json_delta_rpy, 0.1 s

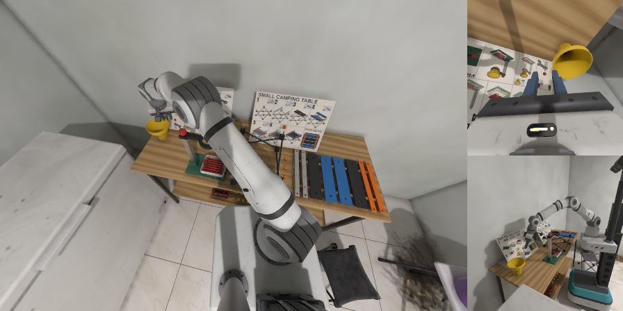R 622 512 207, 31 12 -94, -26 96 3, 28. Base. Camera -6 151 790, 55 1 -83, 1 -100 0

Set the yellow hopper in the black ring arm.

{"arm": {"position": {"x": 10.2, "y": 7.7, "z": -12.6}, "rotation": {"roll": -0.2, "pitch": -1.4, "yaw": 1.2}}}
